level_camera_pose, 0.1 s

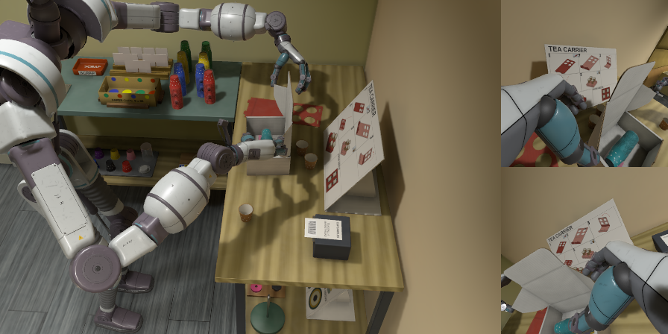R 46 1056 1203, 13 44 89, 98 9 -18, 85, tips 21 6 154, 30 110 155, 6 111 154. L 141 1076 1532, -28 72 -64, -91 2 42, 81, tips 20 -6 153, 30 -107 155, 6 -107 154. Base. Camera 1279, 0 70 71, 100 0 0
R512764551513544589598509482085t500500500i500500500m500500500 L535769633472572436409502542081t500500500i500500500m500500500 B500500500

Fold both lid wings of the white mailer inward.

R508764554512544589598509483084m500499501 L532769630472571435409502541075t503495501
